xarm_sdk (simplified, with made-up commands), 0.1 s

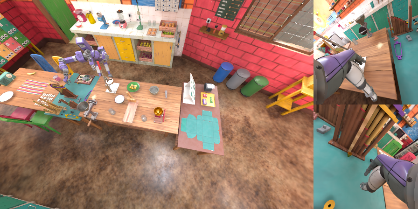R 518 -491 853, -1 -4 -100, 73 -68 2, 14, tips 15 26 124, 15 67 126, 7 44 74, -10 40 66. L 579 49 1094, 0 0 -100, -100 0 0, 96, tips 15 12 123, 21 -106 124, 4 -106 125, -13 -107 122. Base. Camera 2149 585 2298, -44 14 -89, 33 94 -1
right.set_servo_cartesian([517.6, -490.9, 853.4, 178.8, 1.7, 46.7])
right.set_gripper_position(126)
right.move_thumb(14.8, 26.4, 124.1)
right.move_index(15.5, 67.3, 125.6)
right.move_middle(6.6, 43.8, 74.0)
right.move_ring(-10.0, 40.0, 66.0)
left.set_servo_cartesian([579.5, 48.8, 1094.0, 180.0, -0.1, -90.0])
left.set_gripper_position(850)
left.move_thumb(15.1, 12.0, 123.1)
left.move_index(21.1, -105.7, 124.2)
left.move_middle(4.0, -106.2, 125.3)
left.move_ring(-12.5, -106.9, 121.5)
base.move(0.0, 0.0, 0.0)

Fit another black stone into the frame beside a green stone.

right.set_servo_cartesian([522.9, -548.7, 858.1, 178.9, 1.8, 57.9])
right.set_gripper_position(127)
right.move_thumb(15.0, 26.5, 124.5)
right.move_index(15.4, 67.5, 125.6)
right.move_middle(6.6, 43.7, 73.6)
right.move_ring(-10.0, 39.9, 66.1)
left.set_servo_cartesian([579.4, 48.8, 1094.2, 179.9, -0.1, -90.0])
